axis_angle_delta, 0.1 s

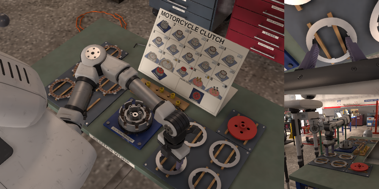R 540 -216 19, 1 -1 -100, -19 -98 1, 62. Base. Camera 34 -474 1026, 51 40 -76, 62 -79 0

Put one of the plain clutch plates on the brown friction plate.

position: 0.0 0.0 -0.2; rotation: -0.06 -0.15 0.99 0.2; gripper: 6.7
base: 0.0 0.0 0.0
